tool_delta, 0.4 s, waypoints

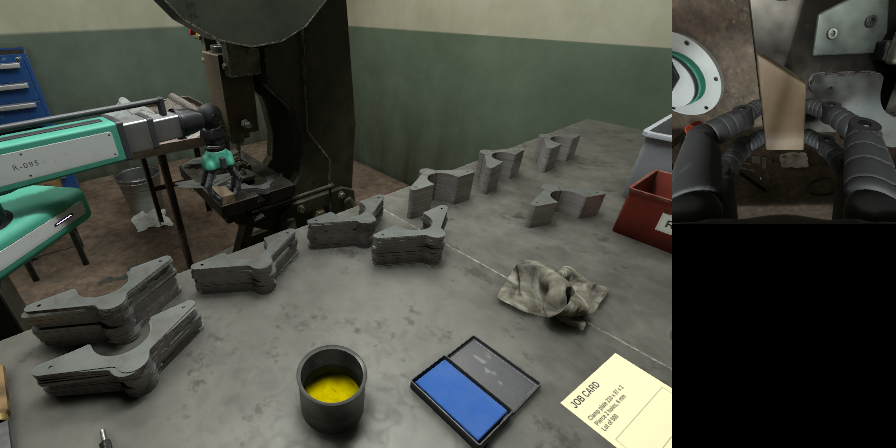R -365 533 1081, 1 100 0, 80 -1 60, 36, tips 18 -26 146, 18 26 146, -18 26 146, -18 -26 146. Camera 1220, 0 52 86, 100 1 0

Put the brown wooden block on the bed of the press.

R500500500500500500509t500495500i500504500m500504500r500496500
